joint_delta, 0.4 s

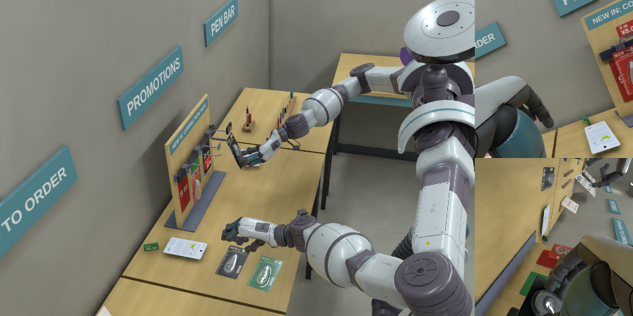R joints 66 57 -78 118 1 -23 -10, 697 -115 160, 93 0 -38, -1 100 -1, 31, tips 21 31 154, 34 82 154, 9 82 154. L joints 61 87 -82 132 -18 -45 113, 577 374 169, 54 -12 -83, -84 -15 -52, 43, tips 21 -14 153, 21 -101 155, 9 -54 93. Torso joints 545. Base. Camera 247 1332 1183, 26 -79 -56, -96 -29 -4

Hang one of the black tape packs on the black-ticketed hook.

R416471575466380519520485t501509498i500496499m499496499 L500500500500500500500501t500500500i500500500m499500500
